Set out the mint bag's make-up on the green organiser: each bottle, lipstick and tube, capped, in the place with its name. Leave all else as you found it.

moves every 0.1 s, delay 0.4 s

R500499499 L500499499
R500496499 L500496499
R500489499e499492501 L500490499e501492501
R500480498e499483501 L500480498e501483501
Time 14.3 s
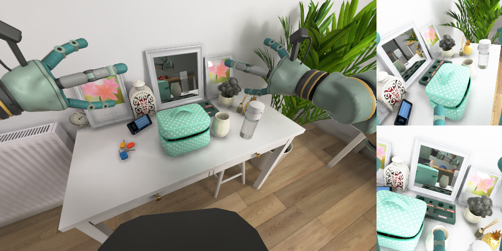C541 R543538355450507586584528547142t500418647i571541647m429541647e626576287 L452532330561507579576466444142t500582647i571459647m429459647e370580272

R500471498e499474501 L500471498e501474501
R500467498e499471502 L500467498e500470502
R500468499e499471503 L500468499e500471502
R500472499e499475502 L500472499e500474501
R500476499e499478501 L500476499e501478500
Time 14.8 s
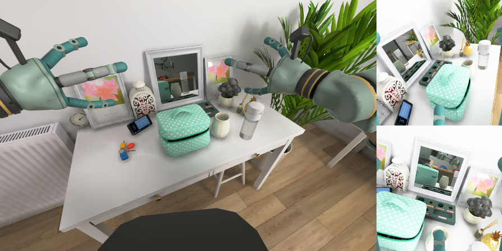C541 R543537355450507586584528547142t500418647i571541647m429541647e626575287 L452532330561507579576466444142t500582647i571459647m429459647e370579272

R500480499e500481498 L500481499e501482497
Re500488498 L500488499
hold
hold
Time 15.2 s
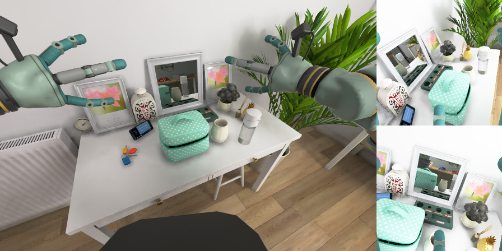C541 R543536355450507586584528547142t500418647i571541647m429541647e626574288 L452530330561507579576466444142t500582647i571459647m429459647e370578273

hold
hold
L500498498
B500500501
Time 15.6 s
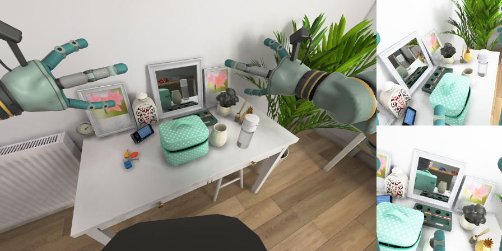C541 R544538355450507586584528547142t500418647i571541647m429541647e626576287 L452533330561507579576466444142t500582647i571459647m429459647e370580272

B504497508
B512491521
B521484538
B529478552
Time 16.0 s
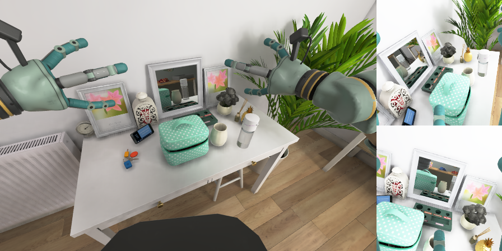C541 R544537355450507586584528547142t500418647i571541647m429541647e626576287 L452532330561507579576466444142t500582647i571459647m429459647e370579272

B536473563
B541470571
B543469575
B543470576
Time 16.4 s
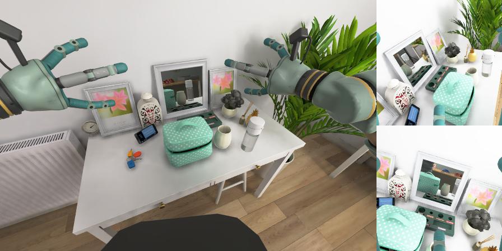C541 R544537356450507586584527547142t500418647i571541647m429541647e627576289 L452532330561507579575466444142t500582647i571459647m429459647e371580274

B541472572
B537474566
B530478555
B523483542
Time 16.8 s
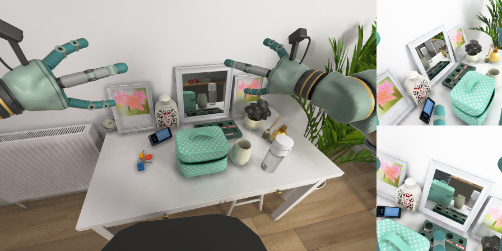C541 R543538356450507586584528547142t500418647i571541647m429541647e625576287 L452532330561507579576466444142t500582647i571459647m429459647e369580272

B514489526
B506495511
hold
hold
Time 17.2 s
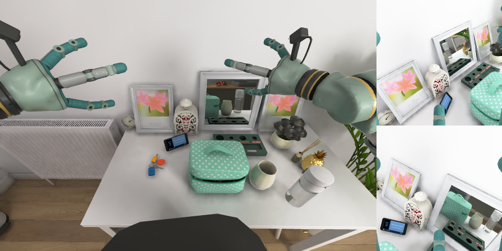C541 R543538355450507586584528547142t500418647i571541647m429541647e625576286 L452532329561507579576466444142t500582647i571459647m429459647e369579271

hold
hold
hold
hold
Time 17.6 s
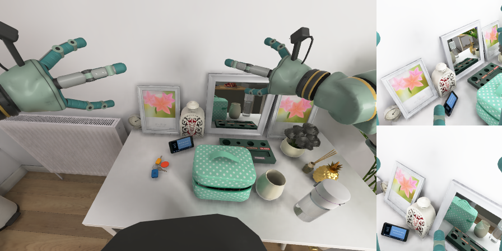C541 R543537354450507586584528547142t500418647i571541647m429541647e626575286 L452532329561507579576466444142t500582647i571459647m429459647e369579271

hold
hold
hold
hold
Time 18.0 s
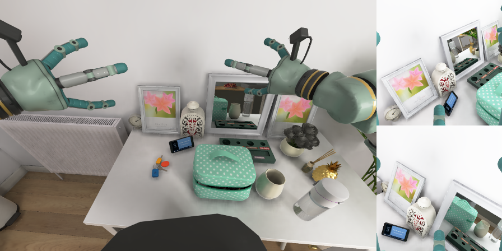C541 R544537355450507586584528547142t500418647i571541647m429541647e626576287 L452532330561507579576466444142t500582647i571459647m429459647e370579272

hold
hold
Re505490496
Re511480491
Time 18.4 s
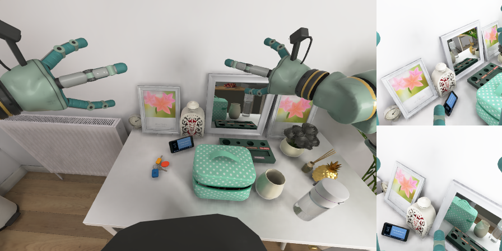C541 R544537355450507586584528547142t500418647i571541647m429541647e626576287 L452532329561507579576466444142t500582647i571459647m429459647e370579272

Re515473487
Re511474489
Re511476489
Re509476490
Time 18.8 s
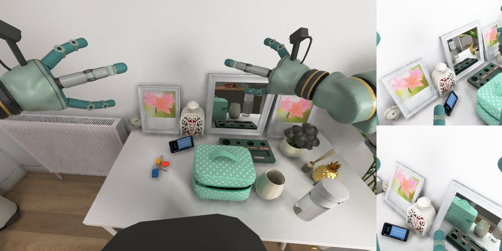C541 R543537355450507586584528547142t500418647i571541647m429541647e626575287 L452532330561507579576466444142t500582647i571459647m429459647e370579272

Re506478492
Re506478492
Re505480493
Re505482494
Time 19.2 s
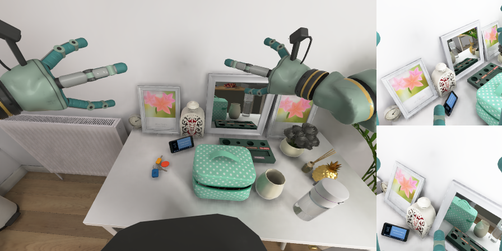C541 R543537355450507586584528546142t500418647i571541647m429541647e631566282 L452532330561507579576466444142t500582647i571459647m429459647e370579272

Re503485495 Le501501501
hold
hold
hold
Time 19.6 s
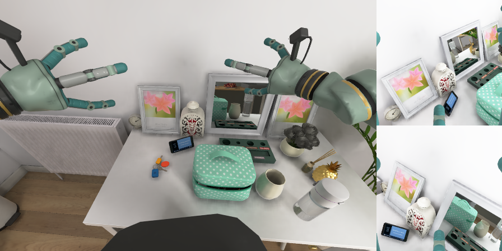C541 R543537355450507586584528546142t500418647i571541647m429541647e634558279 L452532330561507579576466444142t500582647i571459647m429459647e370579272

hold
R502503498496499501500t500507500i494496500m506496500 L500500501500502501500t500492500i493504500m507504500
R504507498492499502500t500512500i490494500m510494500 L499502503499503501500t500488500i489506500m511506500
R507513498487498503500t500511500i490494500m510494500 L499504506498505502500t500489500i490506500m510506500
